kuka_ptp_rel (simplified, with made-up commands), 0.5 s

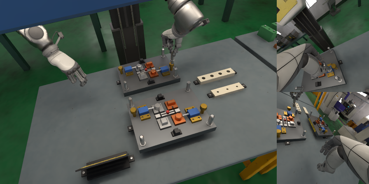R joints 63 89 -114 122 -4 -12 80, 472 -336 155, 0 1 -100, 77 63 0, 40, tips 14 23 134, 26 79 135, 7 79 135, -11 43 71. L joints 82 45 -97 109 123 -68 -102, 459 117 167, 0 0 -100, 98 22 0, 2, tips 16 -37 134, 18 -62 135, 7 -49 68, -11 -47 60. Torso joints 872. Base. Camera 1077 -161 643, -67 9 -74, 26 96 -11

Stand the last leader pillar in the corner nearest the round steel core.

R: PTP_REL {A1 2.37, A2 0.71, A3 -1.82, A4 1.02, A5 1.18, A6 -0.06, A7 -0.65}
R: GRIP(39.9)
L: PTP_REL {A1 2.34, A2 -11.79, A3 -0.72, A4 4.70, A5 -3.09, A6 9.32, A7 14.64}
L: GRIP(0.0)
SET_torso({t1 -8.2})
